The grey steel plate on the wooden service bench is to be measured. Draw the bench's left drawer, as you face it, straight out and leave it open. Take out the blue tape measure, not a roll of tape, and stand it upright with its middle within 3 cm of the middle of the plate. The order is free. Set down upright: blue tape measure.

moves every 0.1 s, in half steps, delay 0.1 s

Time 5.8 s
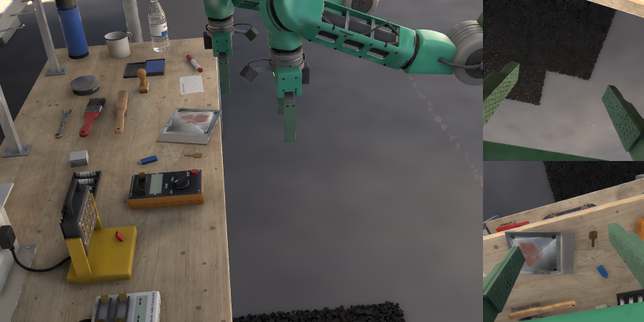C535 R478668572500600500505500400104e565626602 L514657495500600500495500600104e605620494

hold
B500504505
B499514518
B498527535
B497539550
B496548561
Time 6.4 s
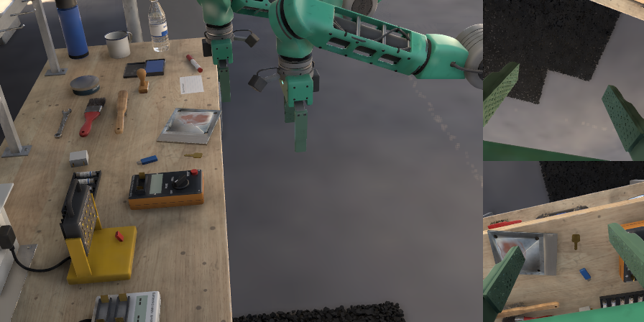C535 R478668551500600500514500401104e562626589 L521657478500600500486500599104e611620485

B495552566
B495551566
B496547561
B497539551
B498528536
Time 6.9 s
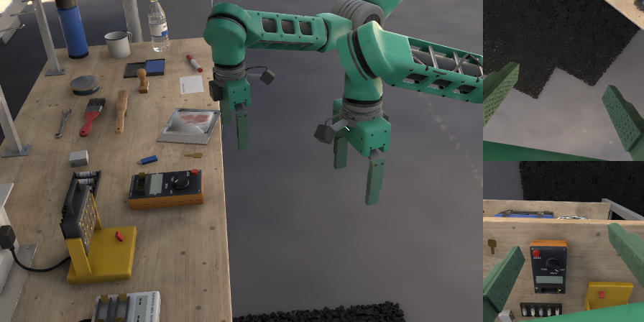C535 R487668498500600500537500407104e560626555 L545657436500600500463500593104e632620465

B499515519
hold
hold
hold
hold
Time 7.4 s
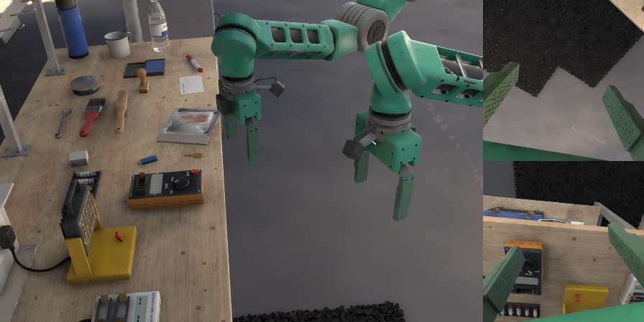C535 R489668492500600500540500408104e561626550 L549657432500600500460500592104e635620462

hold
hold
R500502500 L500502500
R500512500e500512500 L500512500e500512500
R500528500e500528500 L500528500e500528500
R500544500e500542500 L500544500e500542500
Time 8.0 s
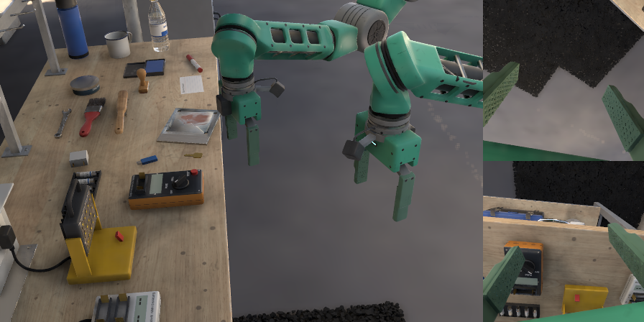C535 R489670491500600500540500408104e561629550 L549658432500600500460500592104e635622462

R500550500e500548500 L500550500e500548500
R500548500e500548500 L500548500e500548500
R500538500e500542500 L500538500e500542500
R500518500e500524500 L500518500
L500506500
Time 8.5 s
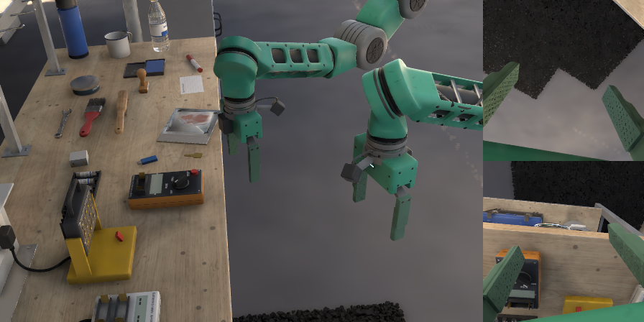C535 R490681491500600500540500408104e561639550 L549669432500600500460500592104e635632462

hold
hold
hold
hold
R505506502501496502500
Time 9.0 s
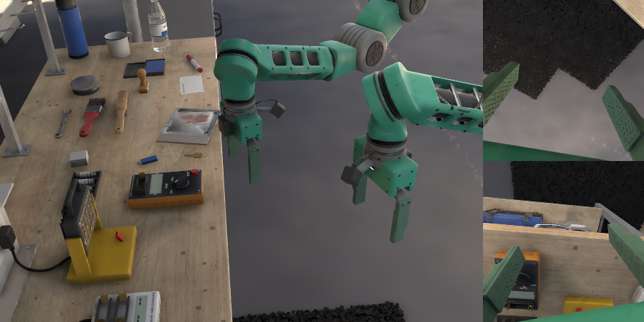C535 R490681491500600500540500408104e561639550 L549669432500600500460500592104e635632462

R511514504502492505500
R521526508507486510500
R528534509508480514500
R538544512512472517500
R541552515513468520500
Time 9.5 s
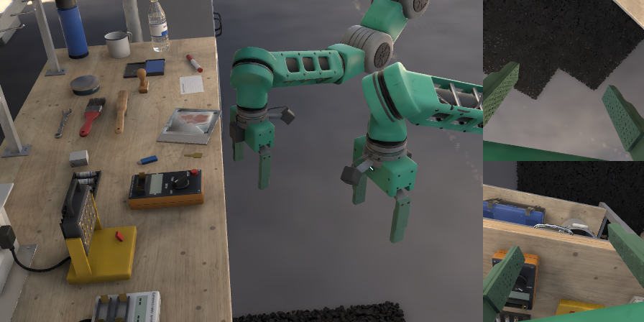C535 R495687493491599505552509415104e568643554 L549669432500600500460500592104e635632462

R546556515513466520500
R546556515514466522500
R543554514512466523500
R539554514511466521500
R529558511513466520500
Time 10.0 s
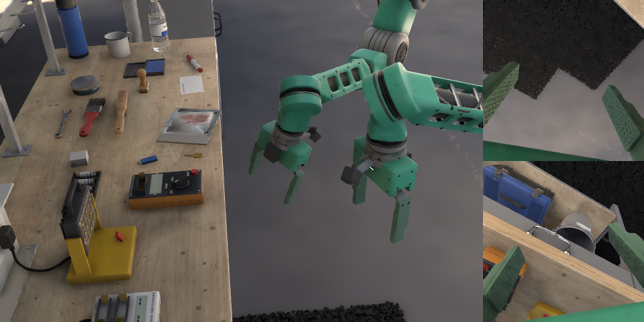C535 R506701497470595510570529435104e581648566 L549669432500600500460500592104e635632462

R515562509513466520500
R501568506514466522500
R490570507512468523500
R483570505511466521500
R480572504511466521500
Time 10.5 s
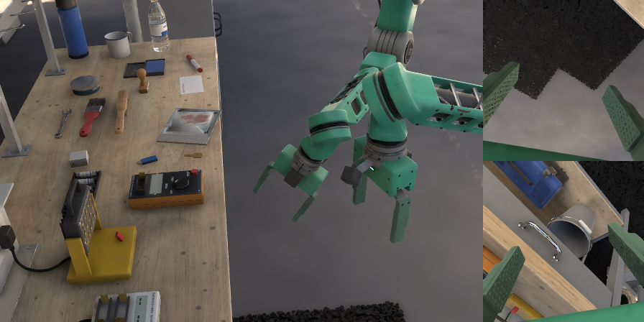C535 R506715498452587510578547458104e585650572 L549669432500600500460500592104e635632462

R479572503511466521500
R479572503512466523500
R479570503514466522500
R479570503514466522500
R481564502511470519500
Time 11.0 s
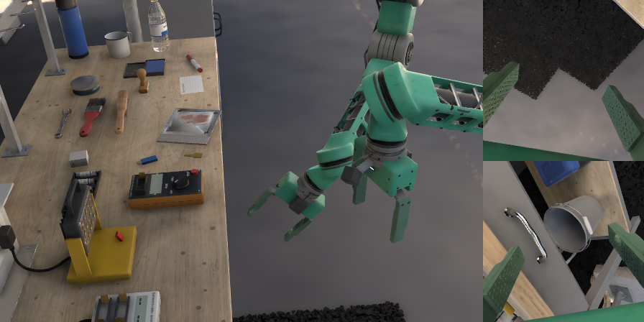C535 R501735499434575502574566490104e586653575 L549669432500600500460500592104e635632462

R486556502509474516500
R490540502507480512500
R494524501504488509500
R496512500502494504500
hold
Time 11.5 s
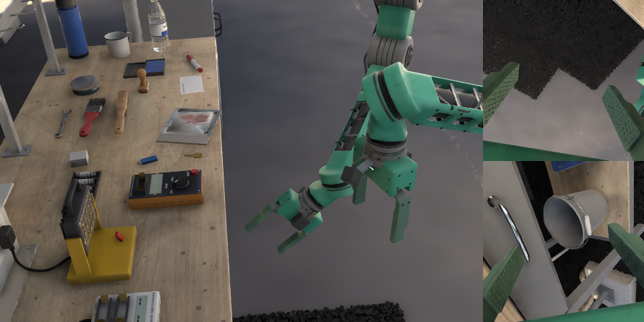C535 R498744500427568495568573505104e586655574 L549669432500600500460500592104e635632462

hold
hold
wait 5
R487498501
R471498499
R448498496
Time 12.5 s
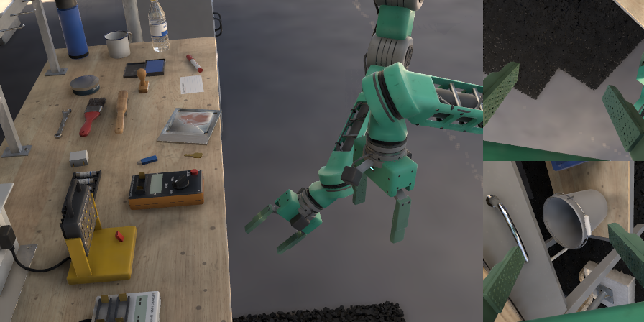C535 R497744500427569495568573505104e586655573 L549669432500600500460500592104e635632462

R432500495
R426506495
R430514496
R442526497
R453530497
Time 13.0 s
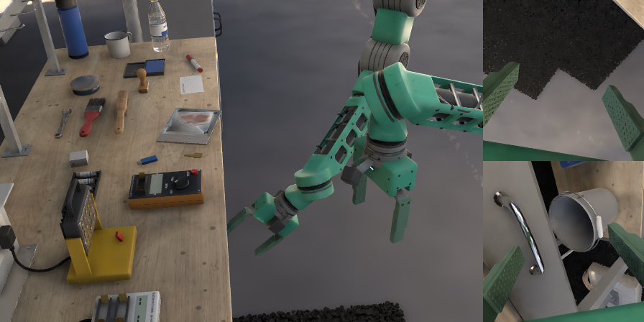C535 R482745498427569495568573505104e580655566 L549669432500600500460500592104e635632462

R467528499
R480520500 L500500500
R498514501
R511510500
R529514502
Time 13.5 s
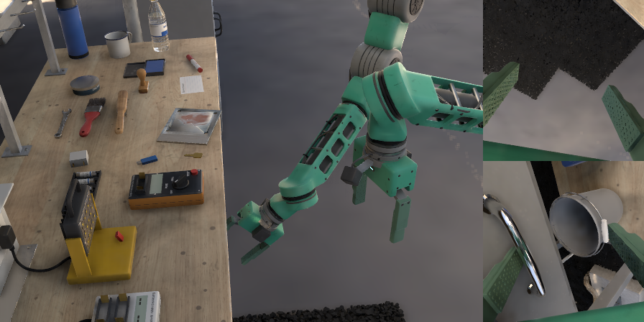C535 R475751498427569495568573505104e574655559 L549669432500600500460500592104e635632462

R545516504
R566514506501498497500
R598518509501494493500
R631522515504488485500
R655524520506482478500
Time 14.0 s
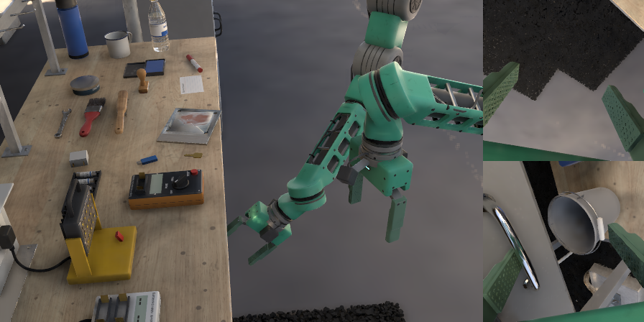C535 R483750498428569494569572504104e581656566 L547669432499600500460500592104e635632462

R660524522508478473500
R654522522510476467500
R649522522511476465500
R651522521512474462500
R654522522514474461500
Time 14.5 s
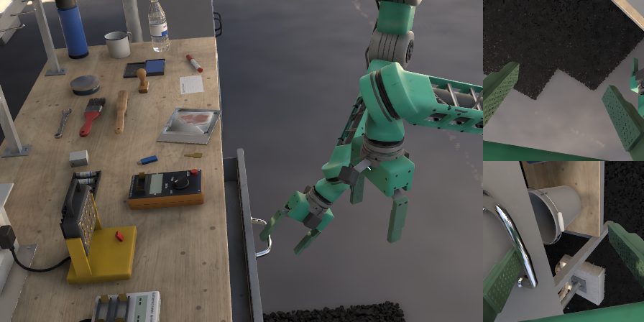C535 R514749501442581486579559517104e591652585 L548669432500600500460500592104e635632462

R656522523516474462500
R654522522515476465500
R656524521514478468500
R653526520512484473500
R650528519
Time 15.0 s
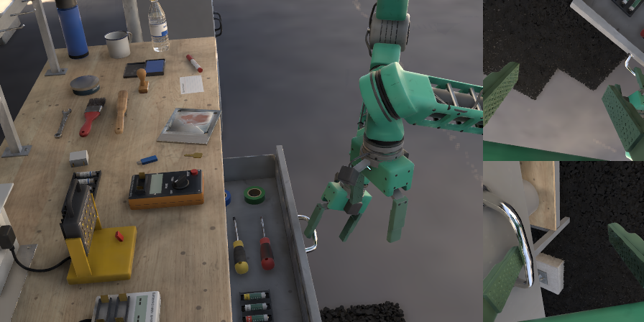C535 R544747504461591483584542533104e589647598 L548669432500600500460500592104e635632462

R646528519511492484500
R641526519
R628526518
R612524516
R594524516
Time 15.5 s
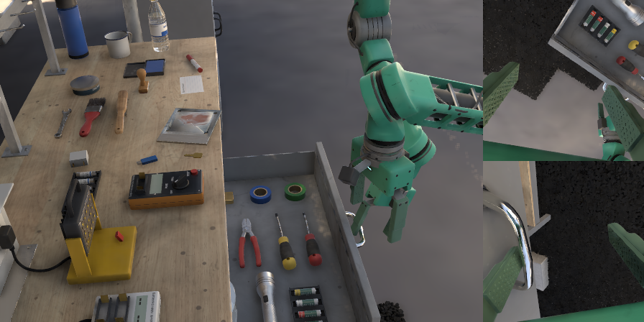C535 R572748506463592484585540534104e574647598 L548669431500600500460500592104e635632462

R576522515
R558520514
R544518511
R531518511
hold
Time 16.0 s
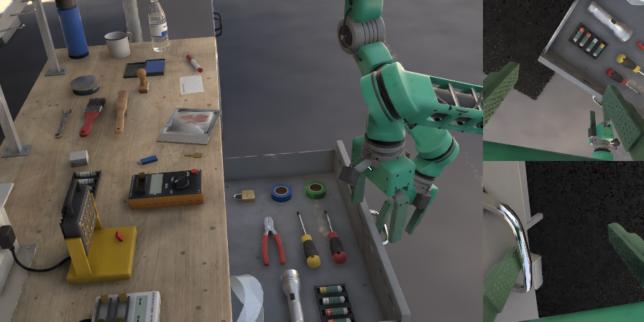C535 R583748507464592484585539535104e571648595 L548669431500600500460500592104e635632462

hold
R520508511
R521496513
R519474514
R518448516507496495500
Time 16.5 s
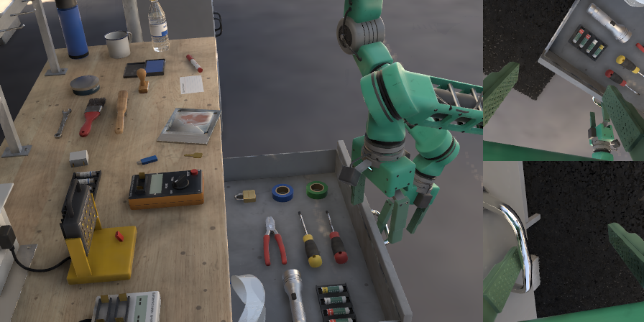C535 R584747508467593486586536537104e571647596 L549669431500600500460500592104e635632462

R509420516508494499500
R496404515511494506500
R485394520518492512500
R477394523522490515500
R464404522525488517500e505494507
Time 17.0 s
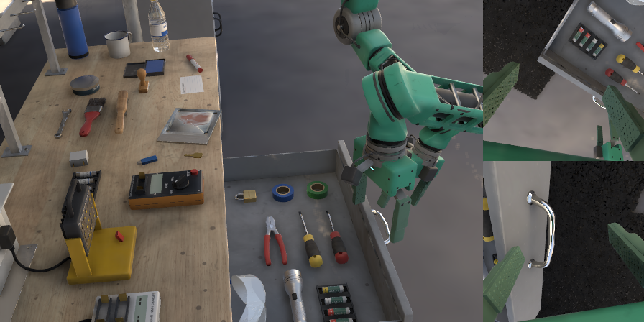C535 R583724513463593494581536546104e569642600 L549669432500600500460500592104e635632462

R446418521528488518500e513500505
R426442515529488520500e527502501
R406460510529488520500e538504501
R389480507529486522500e545510498
R380490505529486520500
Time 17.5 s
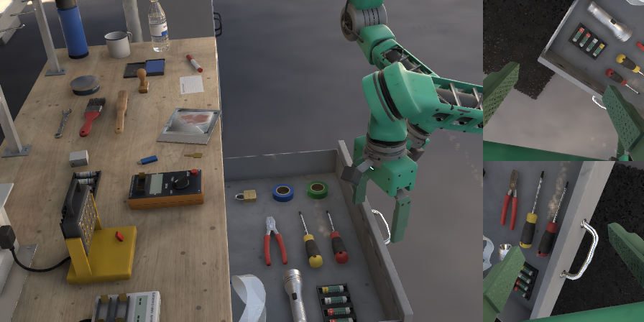C535 R564711516449585509570535563104e575643602 L549669432500600500460500592104e635632462

R375496504529486520500
R376496502529488520500
R376502502529486522500
R378510501529486522476
R383522501527486521500
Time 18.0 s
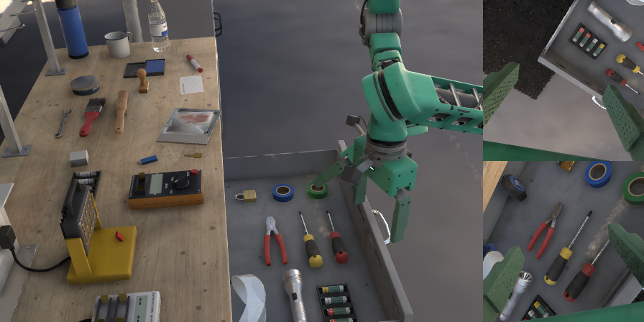C535 R534711517434572522556528578104e586646595 L549669431500600500460500592104e635632462

R386532500527486521500
R389542501529486520500
R392548502529486520500
R393552501528486518500
R395554500526486519500
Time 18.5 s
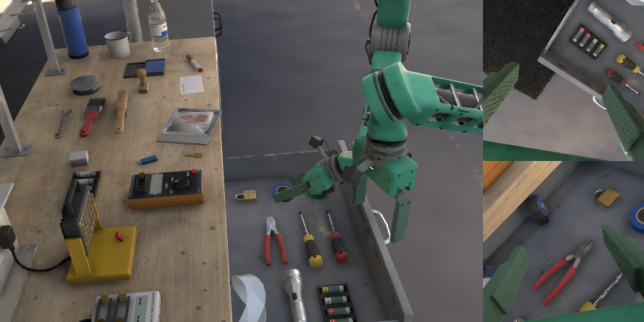C535 R507721517421554529544517588082e588652582 L549669432500600500460500592104e635632462

R394552498526484519500
R396552497526484519500
R407546497525486517500
R420540498522490515500
R443528499516492511500
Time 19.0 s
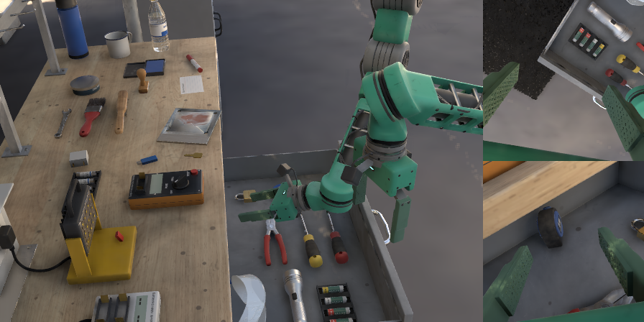C535 R484732517411535529532503595080e580656565 L549669432500600500460500592104e635633462

R462518499510494507500
R482510499
hold
hold
hold
R491504500
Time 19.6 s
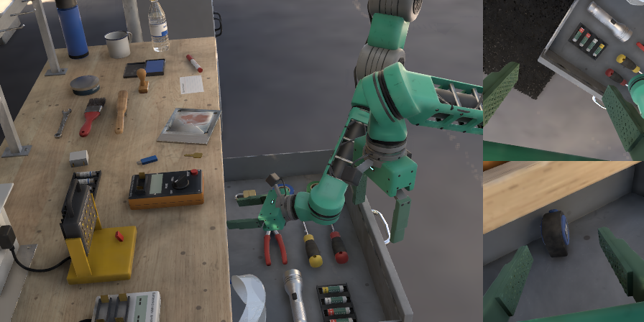C535 R479735517409531529530500595080e577656560 L549669432500600500460500592104e635632462

R481510497500498500500
R463518496500496500500
R453524497
R444524501500496500500e455486456
R443522503e451482458
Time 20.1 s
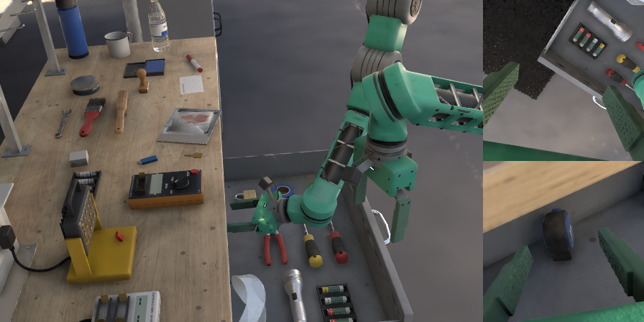C535 R471739516409531527528500596080e571655553 L549669432500600500460500592104e635632462

R448520510e454484465
R455518511499500498460
R467514510500500500460
R478508505500500500460
R490504502
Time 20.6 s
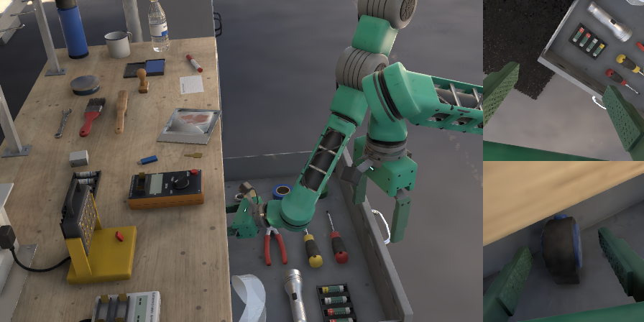C535 R460743518408531526527500596080e561652546 L549669432500600500460500592104e635632462

R496500502500500500460
R501500502500500500460
R500500500500500500460
R500500500500500500460
R500500500500500500460
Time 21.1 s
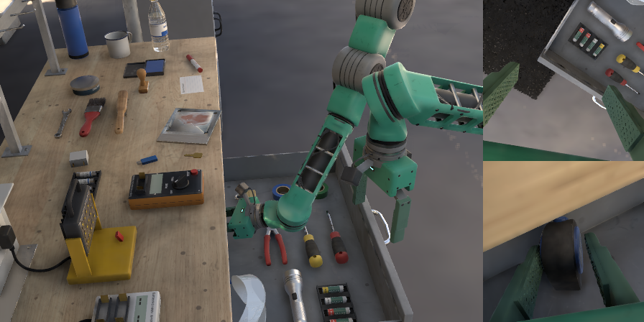C535 R459743519408531526527500596045e561652546 L549669432500600500460500592104e635632462

R500500500500500500460
hold
R500500500
hold
hold
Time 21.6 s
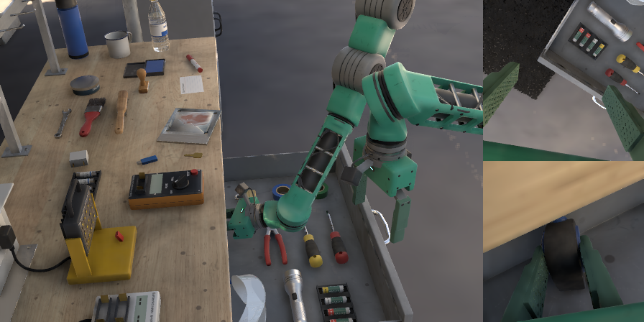C535 R459743518408531526527500596032e561652546 L549669432500600500460500592104e635632462

R510498498
R522494495
R542488490
R557482486
R575476482
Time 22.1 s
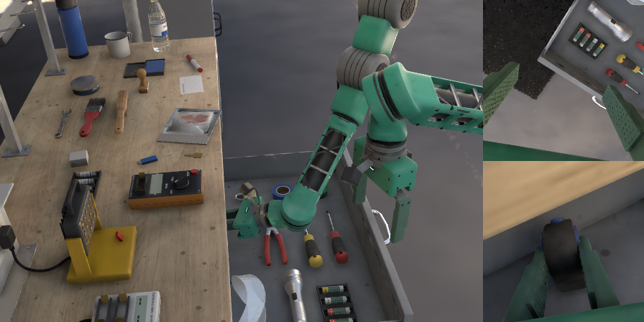C535 R465742517409531526527500596032e568654551 L549669432500600500460500592104e635632462

R585472480
R585468485
R577464497
R559454520500504500500
R541446543
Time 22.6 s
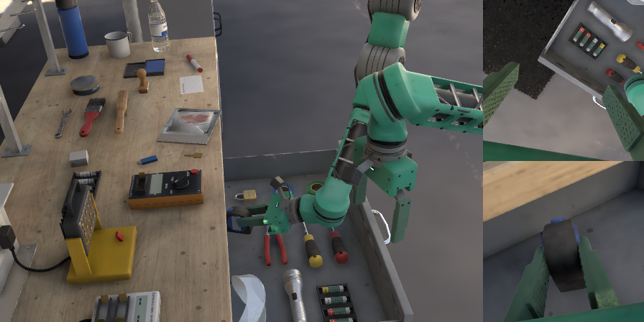C535 R485734515409532526527500596032e580655564 L549669431500600500460500592104e635632462

R518436566501506502500
R505428585501508502500
R498424595501508502500
R495422598501508502500
R496424600502508504500
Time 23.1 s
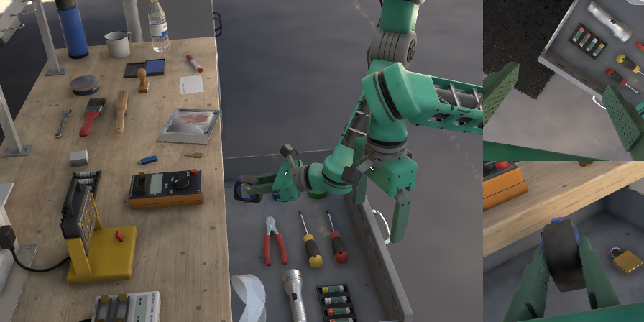C535 R488718533410532531532499595032e593650583 L549669432500600500460500592104e635632462

R495422598501510502500
R495426598501510502500
R492428595501508502500
R480440594501508502500
R462452589501508502500
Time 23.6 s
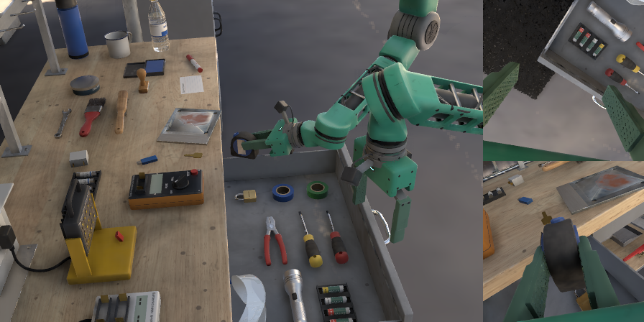C535 R487700557413532537538499592032e610642590 L549669432500600500460500592104e635632462

R440470583501508502500
R423482579501508502500
R409494577501508502500
R404500575500508500500
R401502574500508500500
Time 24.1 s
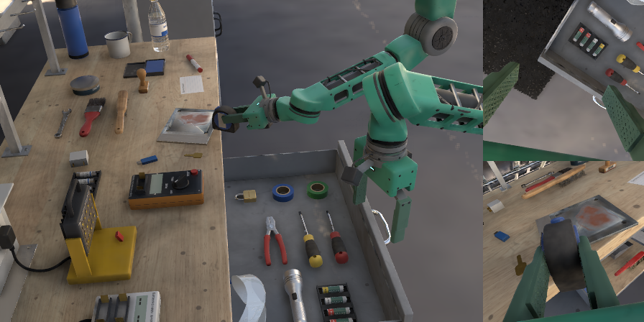C535 R470695578415531543545499590032e608646575 L549669431500600500460500592104e635632462

R403502573500508500500
R411502565500508500500
R424502555498508501500
R445502539
R463502525500502500500
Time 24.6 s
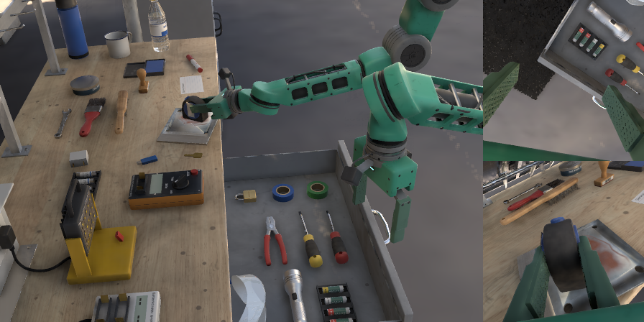C535 R450695593418531548550500587032e593650569 L549669432500600500460500592104e635632462

R481502511
hold
hold
hold
R499504498
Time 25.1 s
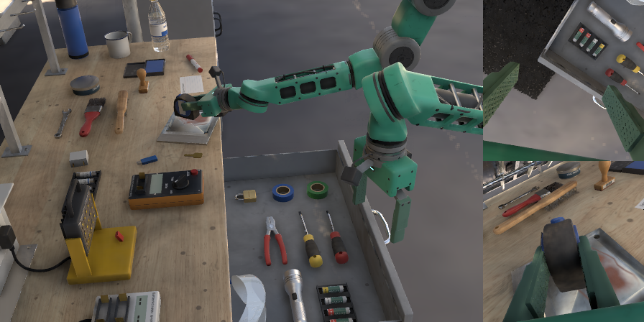C535 R446696596418531548551500586032e588650569 L549669432500600500460500592104e635632462

R499510498
R499520498
R499526498
R499528498
R501526497
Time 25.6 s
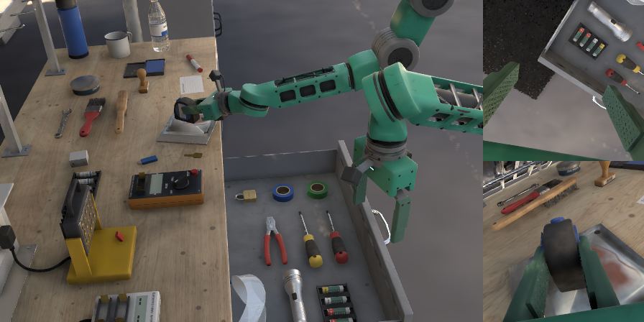C535 R445700596418531548551500586032e587651569 L549669432500600500460500592104e635632462

R500516500
R500510500
hold
R500502500
hold
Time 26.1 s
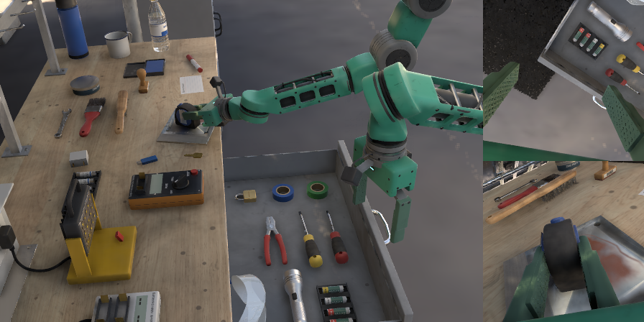C535 R445703595418531548551500586032e586652569 L549669432500600500460500592104e635632462

hold
R500502500500500500519
hold
hold
hold
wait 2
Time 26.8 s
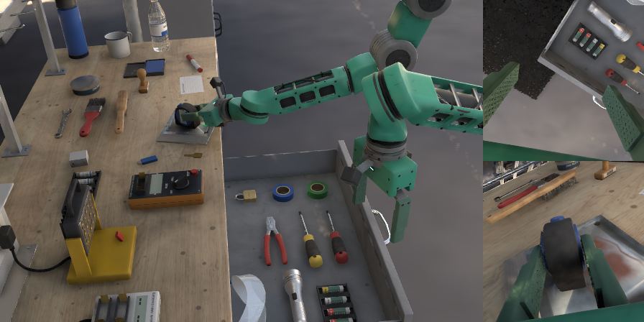C535 R445703595418531548551500586049e586652569 L549669432500600500460500592104e635632462

hold
hold
R505498498500500500540
R514492492500500500540
R530484483500500500540
R545472474500500500540
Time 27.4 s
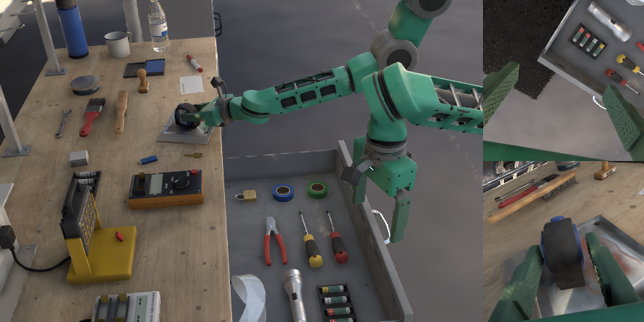C535 R447702594418531548551500586051e589651569 L549669432500600500460500592104e635632462

R559462465500500500540
R569450459500500500540
R571442458500500500539
R567438460
R555446467
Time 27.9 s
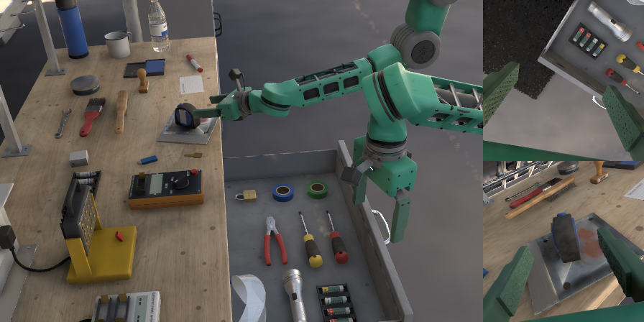C535 R463691585418531548551500586088e606646574 L549669432500600500460500592104e635632462

R539458474
R522476486
hold
R502498499
hold
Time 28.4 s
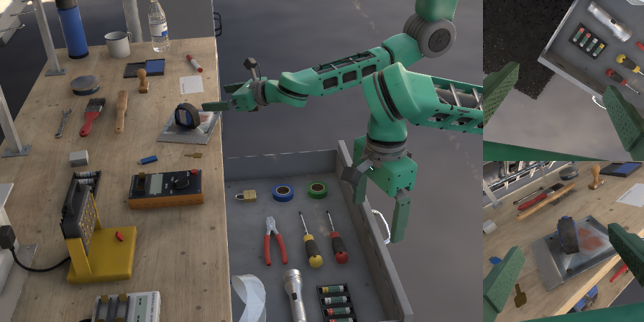C535 R470684581418531548551500586104e610643577 L549669432500600500460500592104e635632462

hold
R500500500
hold
hold
hold
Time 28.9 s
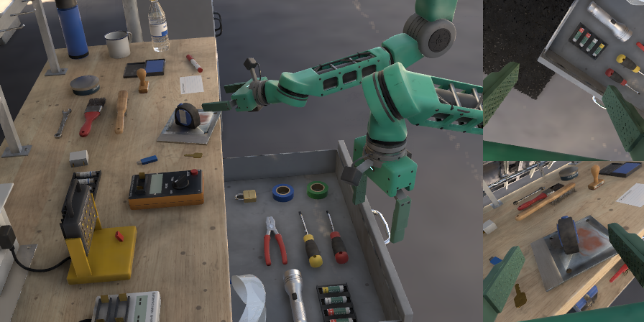C535 R470684581418531548551500586104e610643577 L549669432500600500460500592104e635632462

hold
hold
hold
hold
hold
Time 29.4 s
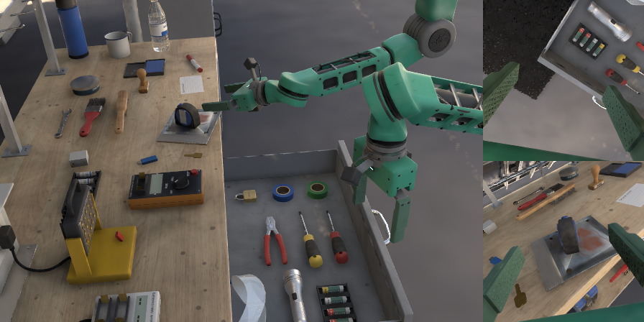C535 R470684581418531548551500586104e610643577 L549669432500600500460500592104e635632462

done
